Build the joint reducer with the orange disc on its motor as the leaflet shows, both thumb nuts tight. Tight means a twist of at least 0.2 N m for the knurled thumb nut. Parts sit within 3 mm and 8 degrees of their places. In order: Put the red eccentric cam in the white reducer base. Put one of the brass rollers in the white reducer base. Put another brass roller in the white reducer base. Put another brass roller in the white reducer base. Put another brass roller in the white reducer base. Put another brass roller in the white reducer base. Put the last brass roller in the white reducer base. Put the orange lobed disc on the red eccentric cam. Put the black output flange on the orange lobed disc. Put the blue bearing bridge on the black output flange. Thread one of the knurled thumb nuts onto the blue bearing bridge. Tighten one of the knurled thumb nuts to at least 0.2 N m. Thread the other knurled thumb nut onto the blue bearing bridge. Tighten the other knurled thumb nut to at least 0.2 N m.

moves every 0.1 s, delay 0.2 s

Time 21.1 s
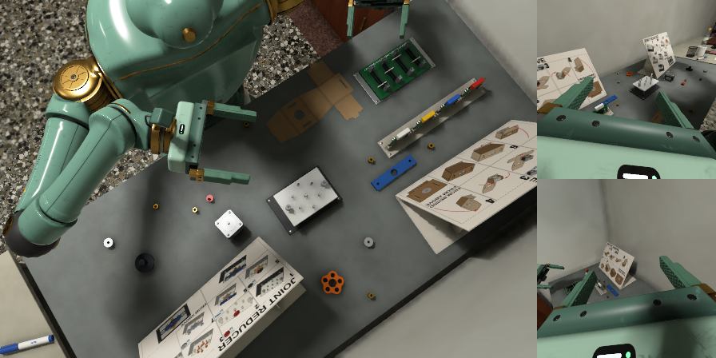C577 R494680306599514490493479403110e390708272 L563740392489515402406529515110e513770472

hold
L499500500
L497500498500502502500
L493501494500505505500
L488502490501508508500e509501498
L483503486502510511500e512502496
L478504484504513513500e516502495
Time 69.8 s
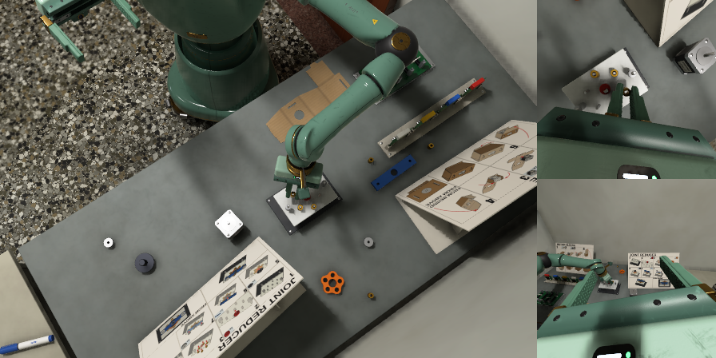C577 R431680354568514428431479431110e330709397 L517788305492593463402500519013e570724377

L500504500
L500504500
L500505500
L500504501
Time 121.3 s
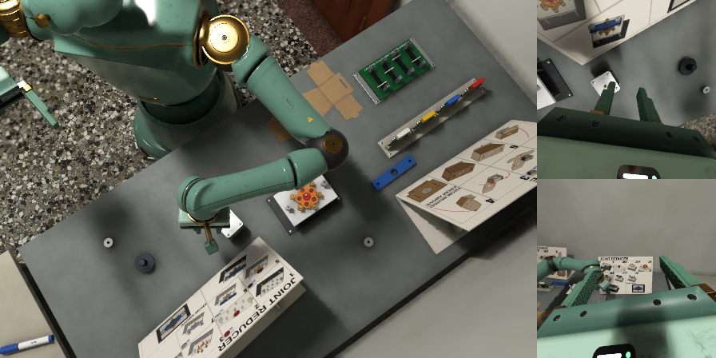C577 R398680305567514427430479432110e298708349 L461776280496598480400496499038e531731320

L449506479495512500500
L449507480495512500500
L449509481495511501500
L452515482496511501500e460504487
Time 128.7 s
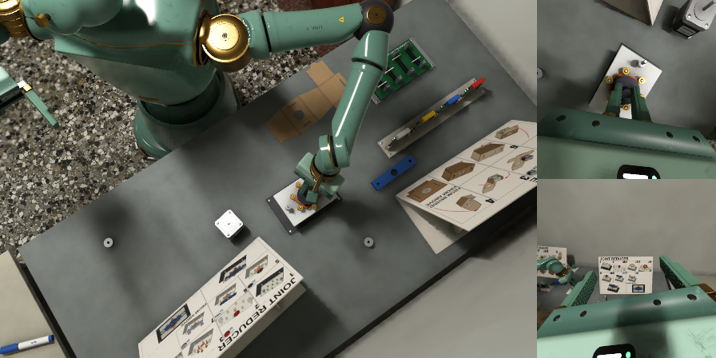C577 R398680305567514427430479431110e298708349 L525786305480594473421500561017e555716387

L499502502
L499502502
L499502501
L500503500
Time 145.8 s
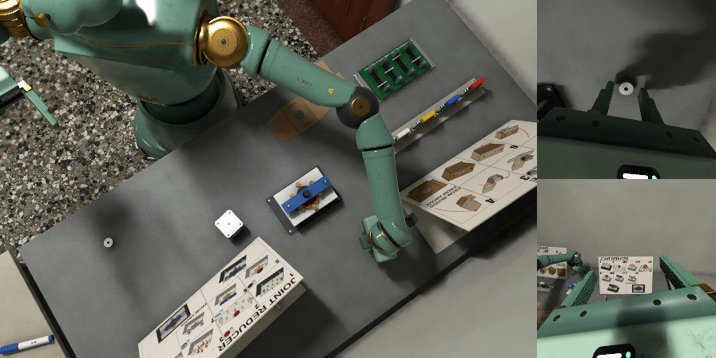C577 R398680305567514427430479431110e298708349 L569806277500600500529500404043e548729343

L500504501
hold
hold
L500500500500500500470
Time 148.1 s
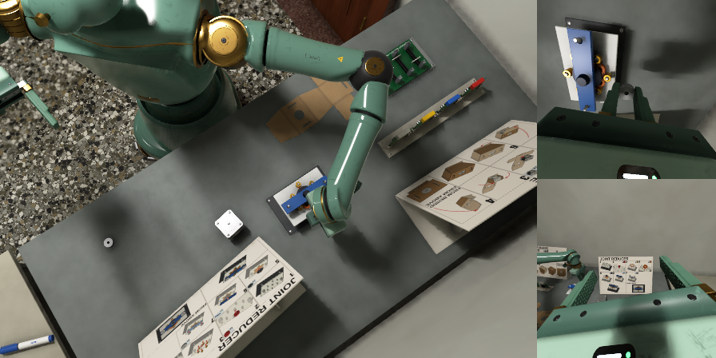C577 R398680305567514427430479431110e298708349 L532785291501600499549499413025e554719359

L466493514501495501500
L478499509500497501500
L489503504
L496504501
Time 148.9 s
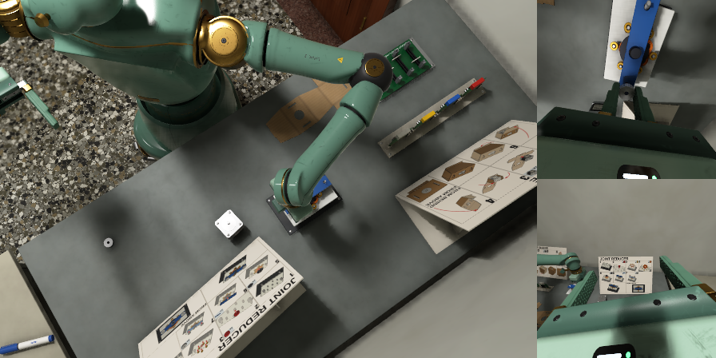C577 R398680305567514427430479431110e298708349 L514782298500600499557500418025e554720358

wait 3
L500500500
L500502500
L500504500501499500500
L500504500
L500505500500500500500
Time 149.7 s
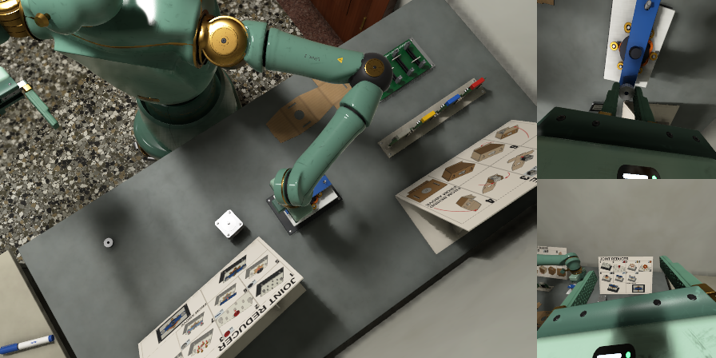C577 R398680305567514427430479432110e298708349 L514783298500600499557500418025e554720358

L500505501
L500505501
L500505501
L500504500
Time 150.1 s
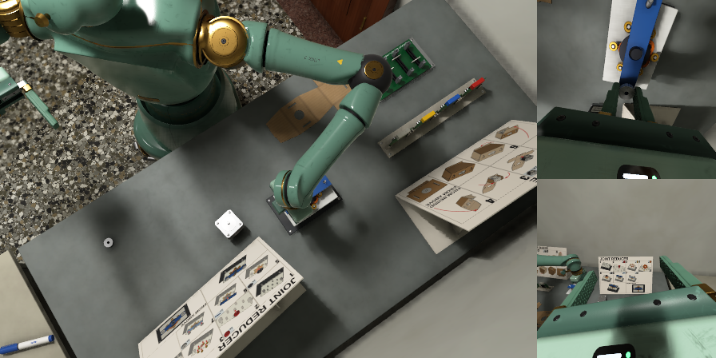C577 R398680305567514427430479432110e298708349 L514785298500600500557500418025e554720358

hold
hold
L501500501500508500500
L501500501500518500500
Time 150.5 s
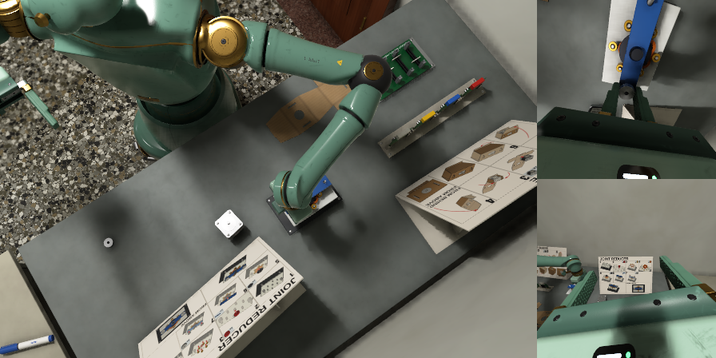C577 R398680305567514427430479432110e298708349 L514787298500600500557500418025e554720357

L501500501500533500500
L501501501500547500500
L501501501500554500500
L501501501500556500500
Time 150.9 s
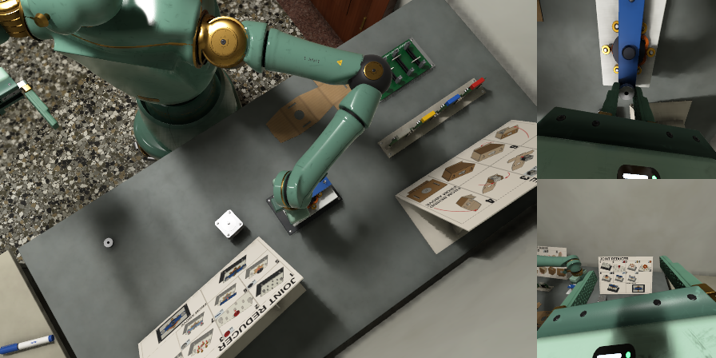C577 R398680305567514427430479432110e298708349 L514787298500600500533500406025e554720357

L501501501500556500500
L501501501500555500500
L501501501500555500500
L501501501499556500500
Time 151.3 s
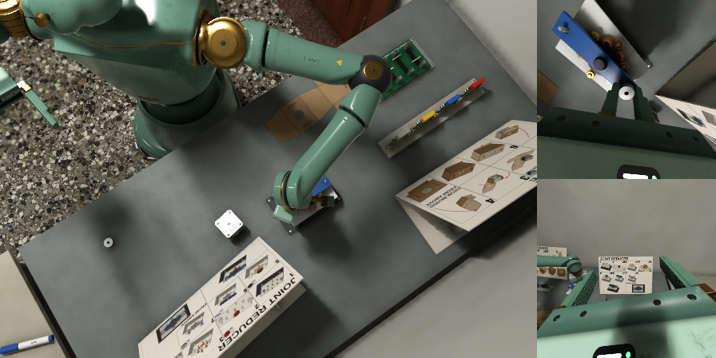C577 R398680305567514427430479432110e298708349 L514787298500600500454500411025e554720357

L500501501499556501500
L500501501500555501500
L500501501500555500500
L500501501500556500500
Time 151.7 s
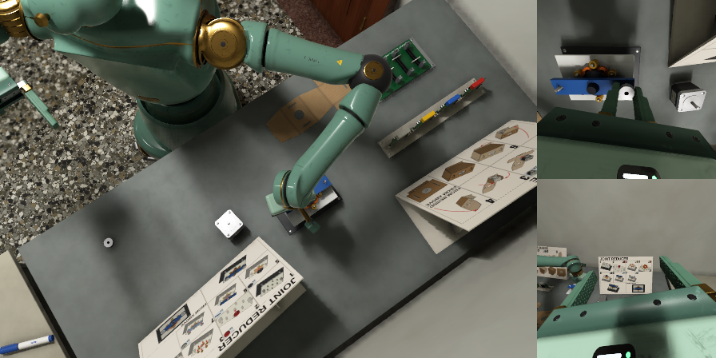C577 R398680305567514427430479431110e298708349 L514787298500600500404500473025e554720357

L500501501500556500500
L500501501500556500500
L500501501500555500500
L500501501500555500500
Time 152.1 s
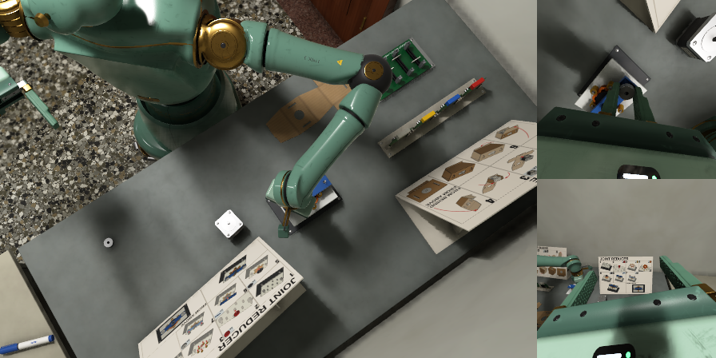C577 R398680305567514427430479431110e298708349 L514787298500600500415500552025e554720357

L500501501500556501500
L500501501500556501500
L500501501500555500500
L500501501500555500500
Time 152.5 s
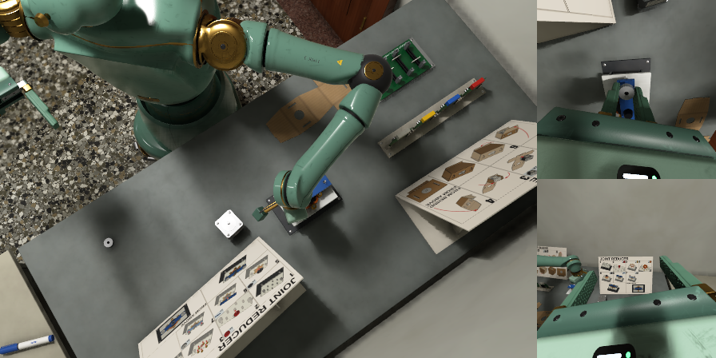C577 R398680305567514427430479431110e298708349 L514787298500600500480500598025e554720357

L500501501500556500500
L500501501500556500500
L500501501500556500500
L500501501500548500510
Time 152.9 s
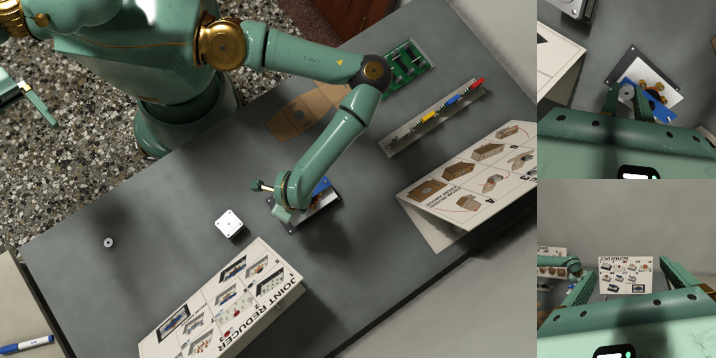C577 R398680305567514427430479432110e298708349 L514787298500600500558500581025e553720357

L500501501500511500500
L500500501500471500500
L500499500500452500500
L500499500500448500500
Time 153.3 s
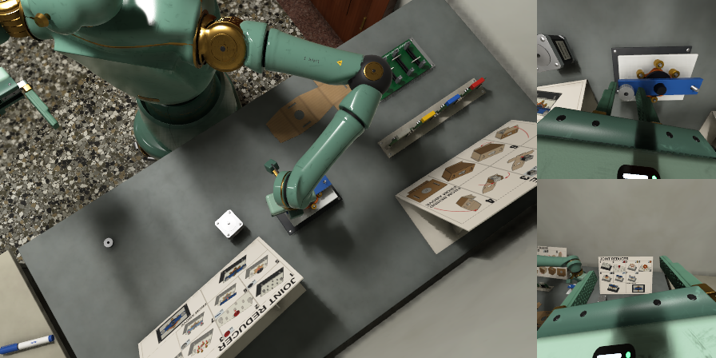C577 R398680305567514427430479431110e298708349 L514787298500600500592500538035e553720357

L500500500500448500500
L500500501500448500500
L500499501500448500500
L500499500500448500500
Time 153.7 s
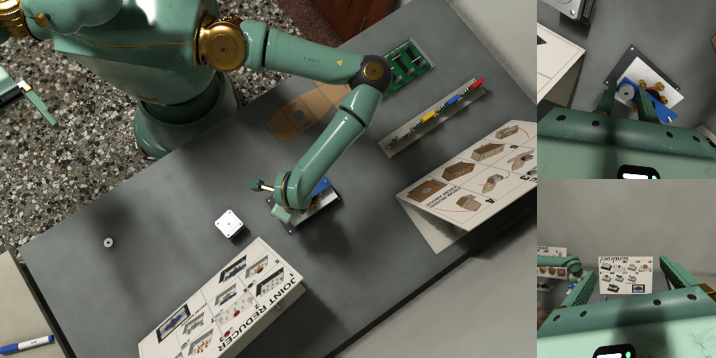C577 R398680305567514427430479431110e298708349 L514787298500600500542500591035e553720357

L500500500500448500500
L500500500500448499500
L500499501500448499500
L500499501500448500500
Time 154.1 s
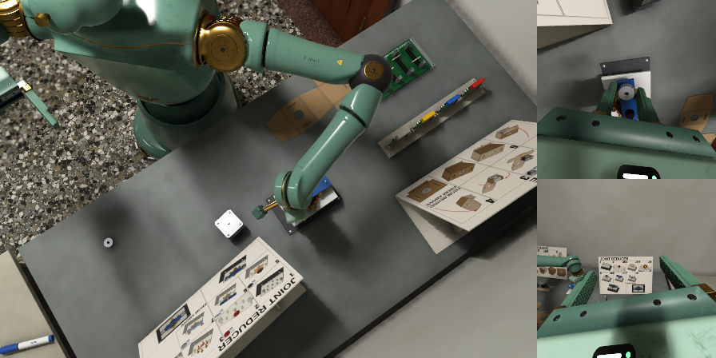C577 R398680305567514427430479431110e298708349 L514787298500600500466500594035e554719357

L500500500500448500500
L500500500500448500500
L500499500500448500500
L500499500500448500500
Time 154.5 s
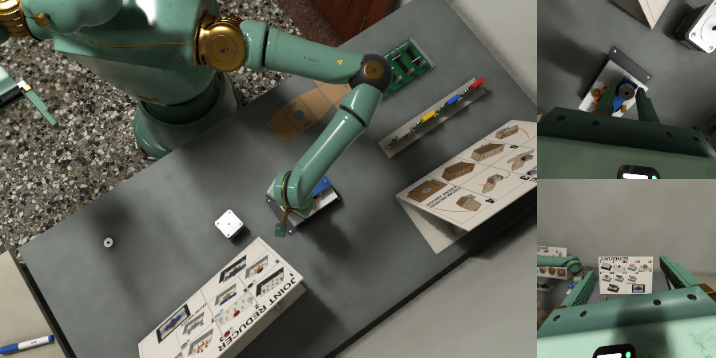C577 R398680305567514427430479432110e298708349 L514787298500600500410500543035e553719357

L500500501500448500500
L500500501500448500500
L500499501501448500500
L500499500501448500500
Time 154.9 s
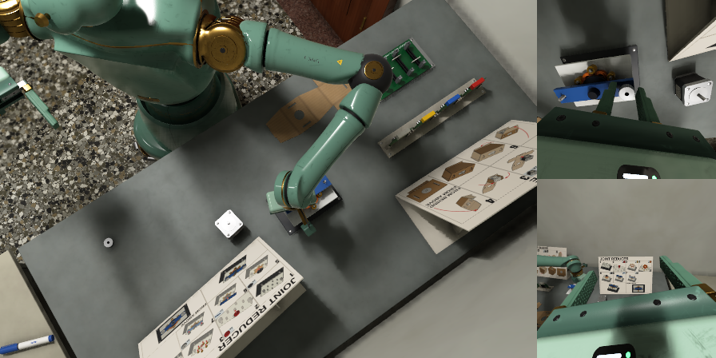C577 R398680305567514427430479431110e298708349 L514787298500600500405500468035e554719357

L500500500500449499500
L500500501500448499500
L500500501500448500500
L500499500500448500500
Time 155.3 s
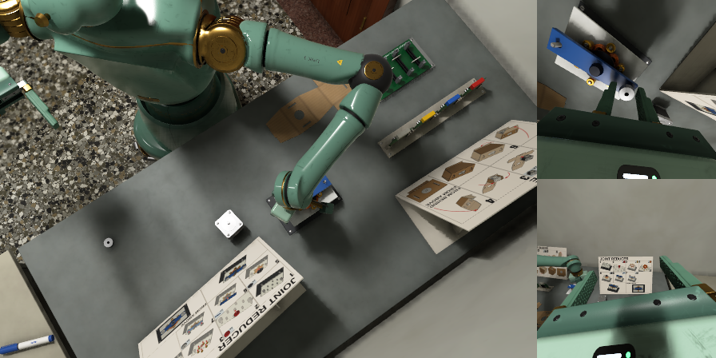C577 R398680305567514427430479431110e298708349 L514787298500600500455500411035e554719357

L500499500500448500500
L500500500500448500500
L500500500501448500500
L500499500501452500500e499502499
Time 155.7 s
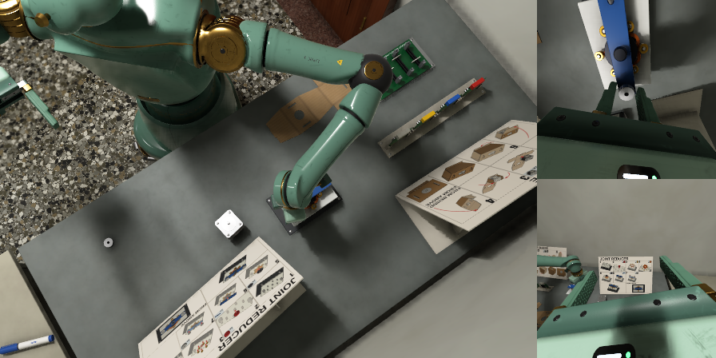C577 R398680305567514427430479432110e298708349 L514787298500600500530500405035e554719357

L500499501500470500500
L500500501500489500500
hold
hold
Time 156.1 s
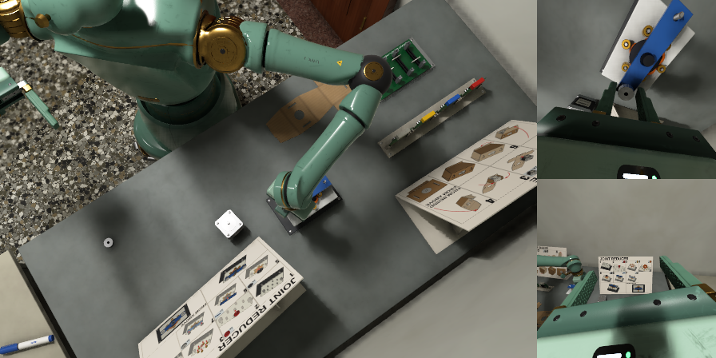C577 R398680305567514427430479431110e298709349 L514787298500600500582500442035e553720357

L499499500499508500478
L499498501499518500500
L499498501500533500500
L500498501500547500500
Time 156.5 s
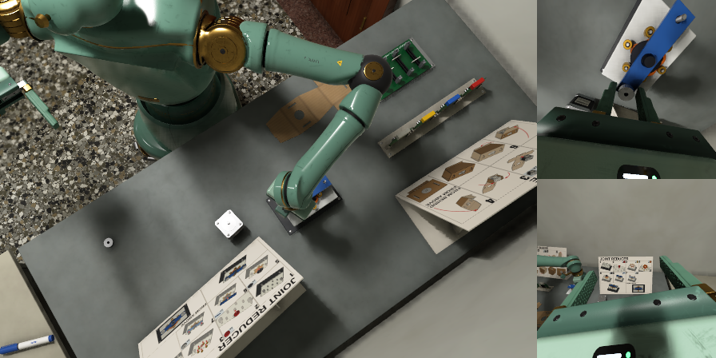C577 R398680305567514427430479431110e298708349 L514787298500600500580500440035e553720357

L499498501500554501500
L500498501500555501500
L500498501499555501500
L500498501499554500500
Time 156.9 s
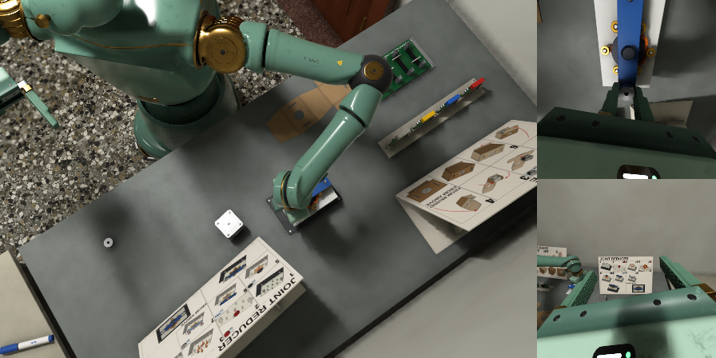C577 R398680305567514427430479431110e298708349 L514787298500600500530500405025e553719357

L500498501500554500500
L499499501500554500500
L499499501499555500500
L500499501499555501500
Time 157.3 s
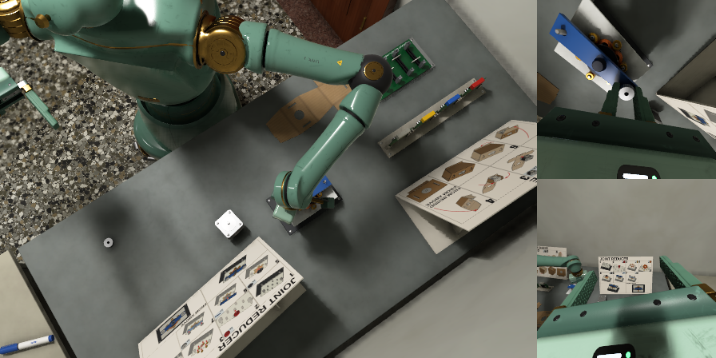C577 R398680305567514427430479432110e298708349 L514787298500600500451500413025e553719357

L500499501500554501500
L500499501500554501500
L499499501499555501500
L499499501499555501500
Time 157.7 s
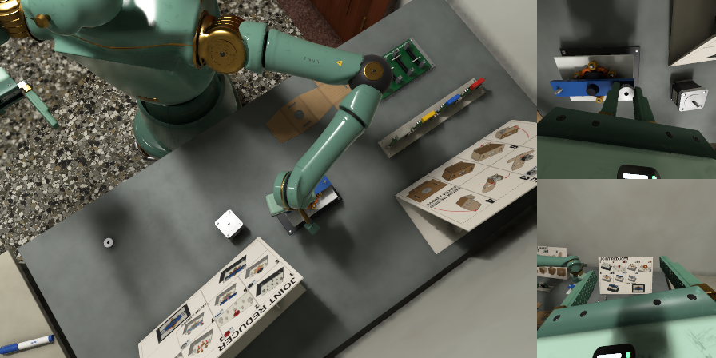C577 R398680305567514427430479432110e298708349 L514787298500600501403500475025e553719357

L500499501500554501500
L500499501500554500500
L500499501500555500500
L500499501500555501500
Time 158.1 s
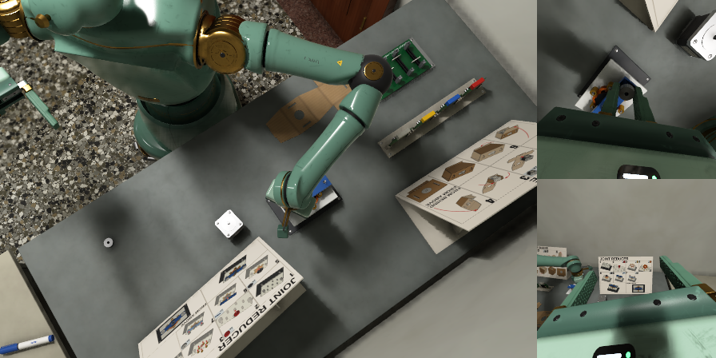C577 R398680305567514427430479431110e298709349 L514787298500600500416500554025e553719357

L499499501500554501500
L500499501500554500500
L500499501500555500500
L500499501500555501500
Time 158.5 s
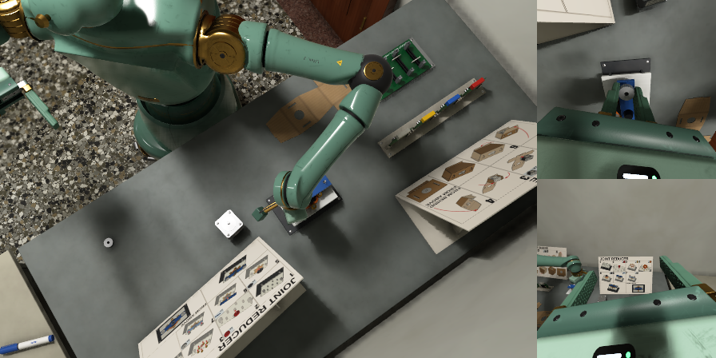C577 R398680305567514427430479431110e298709349 L514787298500600500481500598025e553719357

L499499501500554501500
L499499501500554500500
L499499501500554500500
L500499501500547501510
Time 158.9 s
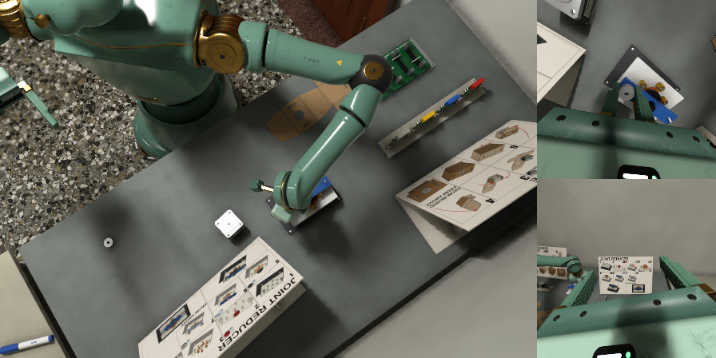C577 R398680305567514427430479431110e298709349 L514787298500600500558500581025e553719357

L500499501500511500500
L500499501500471500500
L499500500500451500500
L500500500500448500500
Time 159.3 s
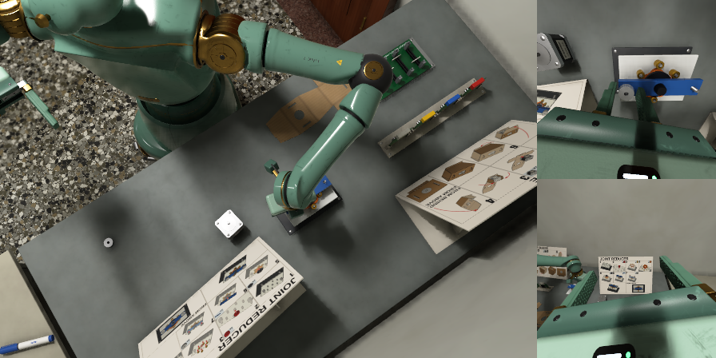C577 R398680305567514427430479431110e298708349 L514787298500600500592500539035e553719357

L500499501500448500500
L500499501500448500500
L500499500500448500500
L500500500500448500500
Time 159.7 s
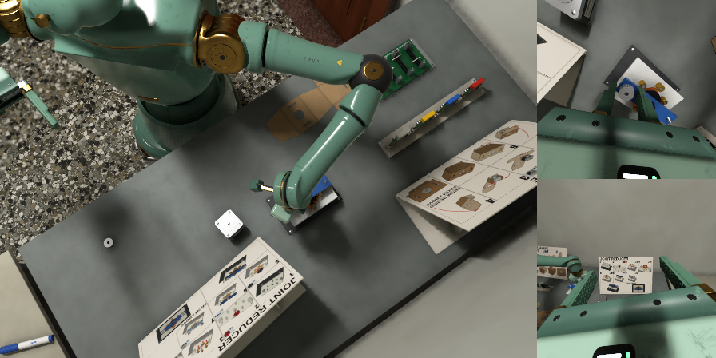C577 R398680305567514427430479431110e298709349 L514787298500600500541500591035e553719357

L500500501500448500500
L500500501501448500500
L500499500501448500500
L500499500500448499500
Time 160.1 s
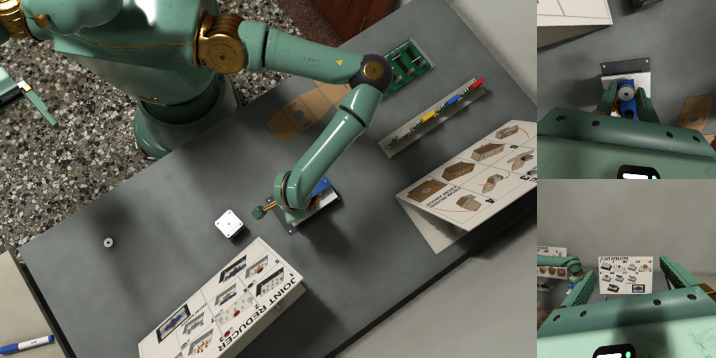C577 R398680305567514427430479431110e298709349 L514787298500600500465500594035e553718357

L500499501500448499500
L500500501500448500500
L500500500500448500500
L500499500500448500500
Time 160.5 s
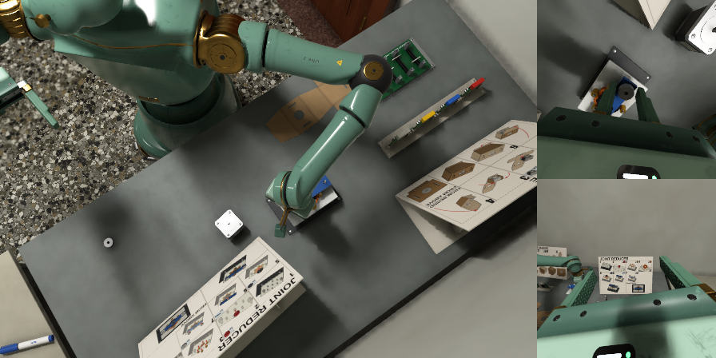C577 R398680305567514427430479431110e298709349 L514787298500600500409500542035e553719357

L500499500500448500500
L500500501501448500500
L500500501501448500500
L500499500500448499500
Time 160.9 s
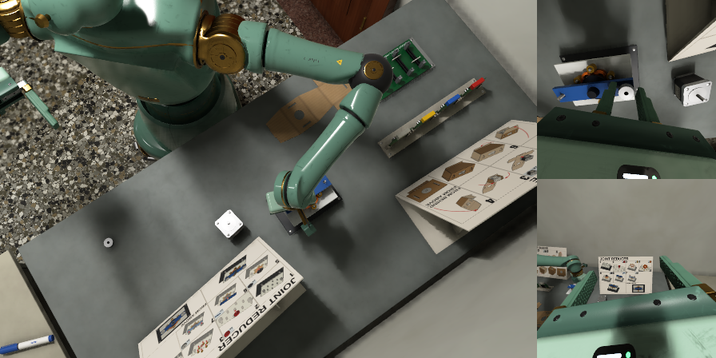C577 R398680305567514427430479431110e298709349 L514787298500600500406500467035e553718357

L500499500500448499500
L500500501500448500500
L500500501500448500500
L500499500501448500500
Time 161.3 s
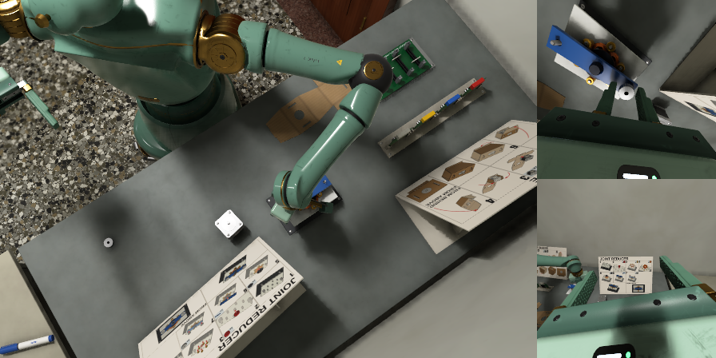C577 R398680305567514427430479431110e298709349 L514787298500600500456500410035e553719357

L500499500501448500500
L500500500500448500500
L500500501500448500500
Re500501500 L500499501500452500500e500504501
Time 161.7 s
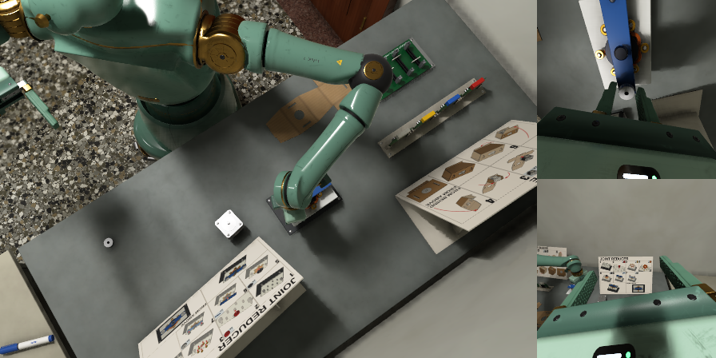C577 R398680305567514427430479431110e298709349 L514787298500600500532500405035e553719357

L500499500500470500500
L500499500500488500500
L500500501
L500499500500500500500
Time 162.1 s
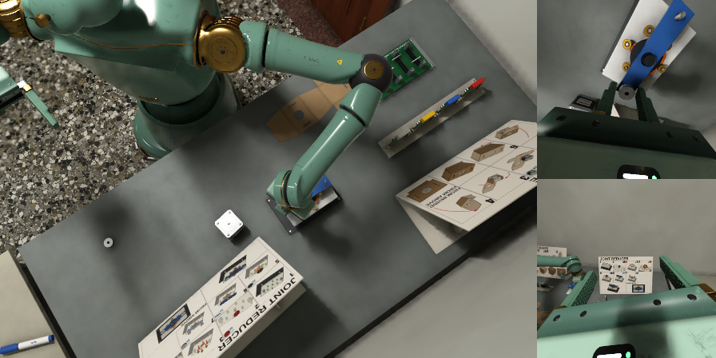C577 R398680305567514427430479431110e298709349 L514787298500600499582500443035e554719357

hold
L500500500500501500478
L500500501500508500500
L500500501500518500500
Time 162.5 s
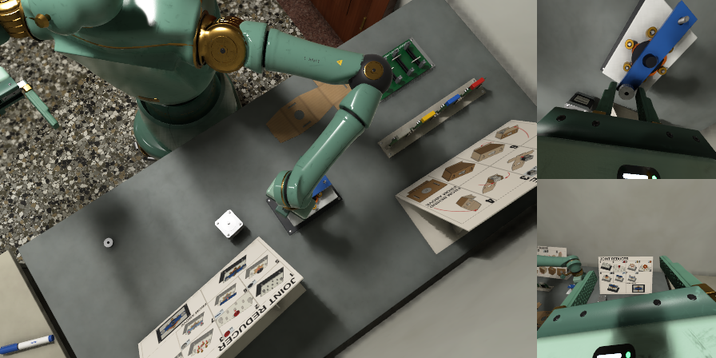C577 R398680305567514427430479431110e298709349 L514787298500600500583500445035e554720357

L500500501500532500500
L500500501500545500500
L500500501500551500500
L500500500500552500500
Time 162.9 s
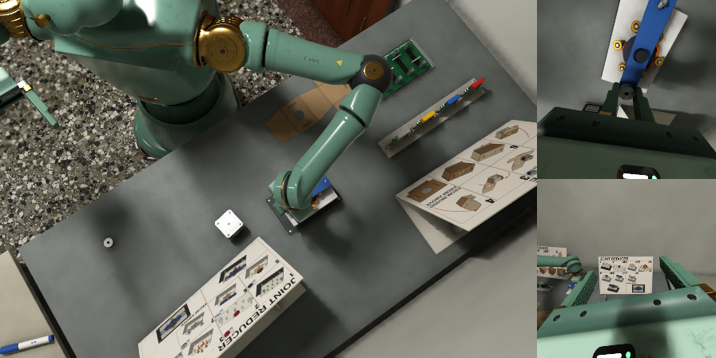C577 R398680305567514427430479431110e298709349 L514787298500600500559500419024e554720357

L500500500499552500500
L500500500499552500500
L500500500500552500500
L500500500499553500500
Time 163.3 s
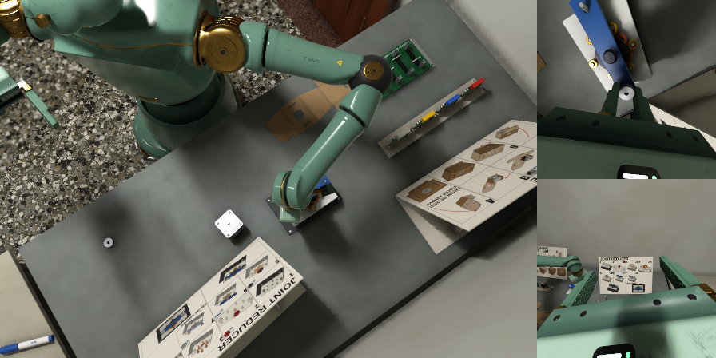C577 R398680305567514427430479431110e298709349 L514787298500600500485500401025e553720357

L500500500499553501500
L500500500500552501500
L500500500499552500500
L500500500499552500500
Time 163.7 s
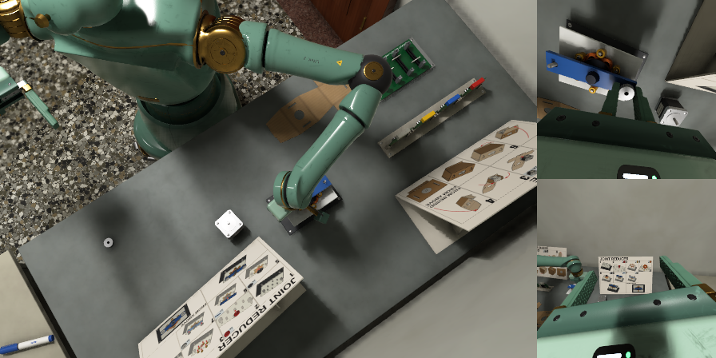C577 R398680305567514427430479431110e298709349 L514787298500600500420500440025e553720357

L500500500500552501500
L500500500500553501500
L500500500499553501500
L500500500499552501500
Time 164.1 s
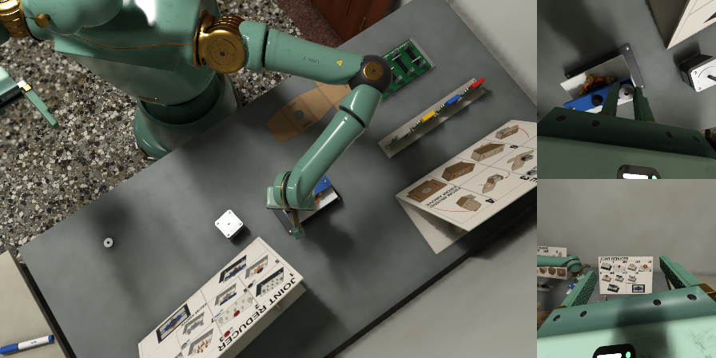C577 R398680305567514427430479432110e298709349 L514787298500600500401500514025e553720357

L500500500500552501500
L500500500500552500500
L500500500500552500500
L500500500500552501500
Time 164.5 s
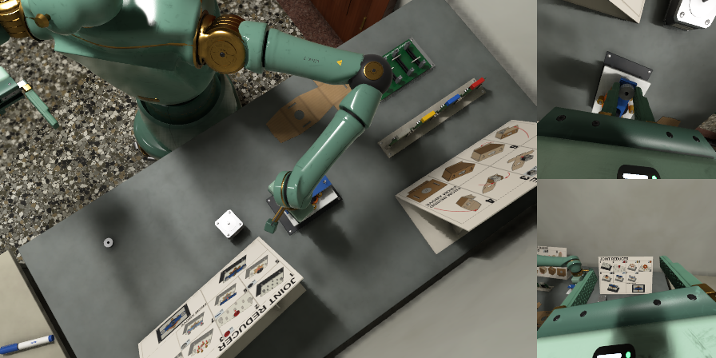C577 R398680305567514427430479432110e298709349 L514787298500600500440500580024e553719357

L500500500500552501500
L500500501500552501500
L500500501499552500500
L500500501499553500500
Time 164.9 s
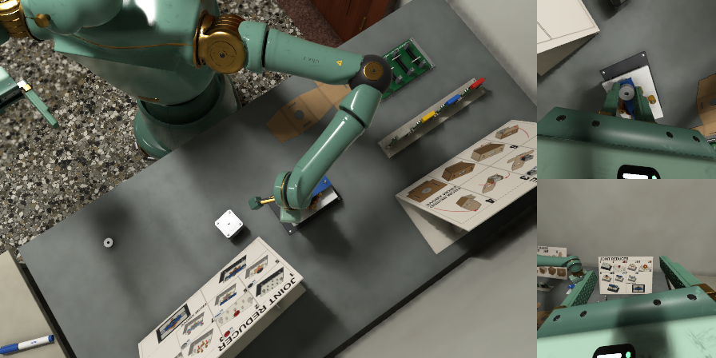C577 R398680305567514427430479432110e298709349 L514787298500600500513500599024e553719357

L500500501500553500500
L500500501500552501500
L500500501500552501500
L500500501500545500510
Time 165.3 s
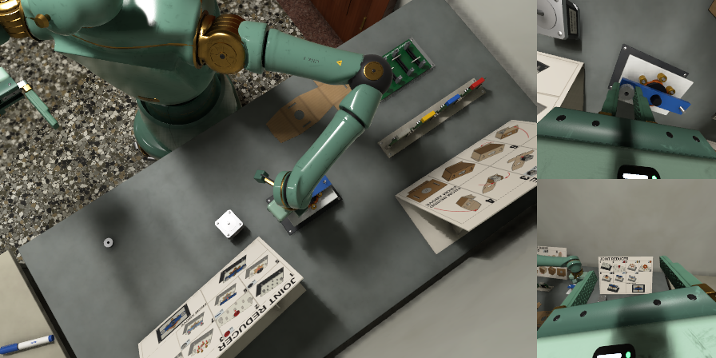C577 R398680305567514427430479432110e298709349 L514787298500600500579500561024e553719357

L500500501500508500500
L500499500500469500500
L500499500500450500500
L499500500500446500500
